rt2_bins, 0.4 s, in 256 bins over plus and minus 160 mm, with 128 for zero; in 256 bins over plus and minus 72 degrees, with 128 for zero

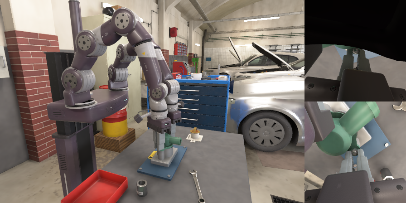R 401 -188 92, 0 0 -100, 78 -63 0, 12. L 430 -80 92, 0 0 -100, -77 63 -1, 12. Base. Camera 545 -829 433, -25 94 -23, 97 25 -2

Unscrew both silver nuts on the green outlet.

0 132 127 128 129 128 172 255 125 130 128 128 128 171 255 128 128 128
